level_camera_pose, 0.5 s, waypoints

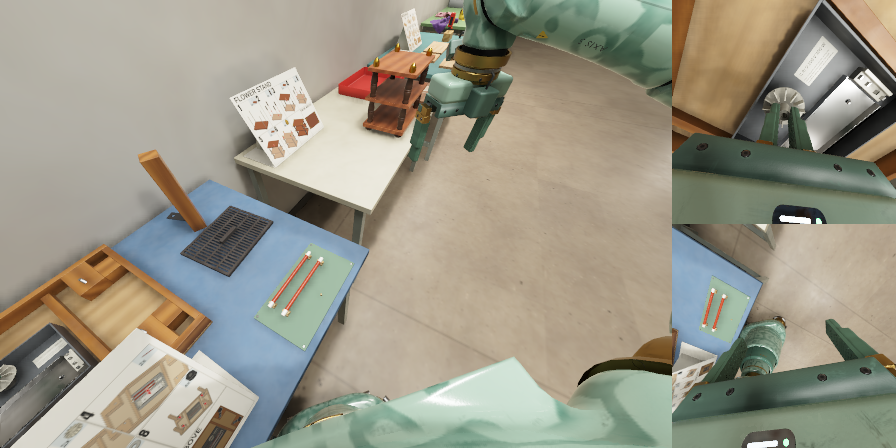R 203 232 382, 0 100 0, 97 0 26, 110. L -725 560 51, -1 100 1, 99 1 -11, 14. Base. Head -15 50. Camera 624, 0 77 64, 100 0 0
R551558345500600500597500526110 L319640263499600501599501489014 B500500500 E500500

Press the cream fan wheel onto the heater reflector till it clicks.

L319641262500600501599500489000
